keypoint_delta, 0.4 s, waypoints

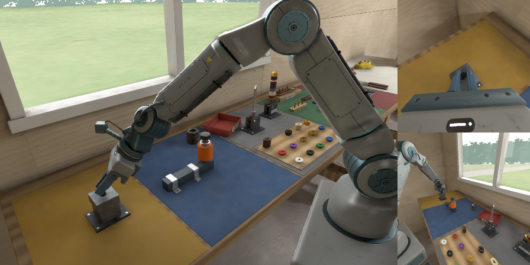R -257 433 535, -64 76 -13, -19 0 98, 13. Base. Camera 1381, -1 46 89, 100 2 0

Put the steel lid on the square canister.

R499503500506500468494500530
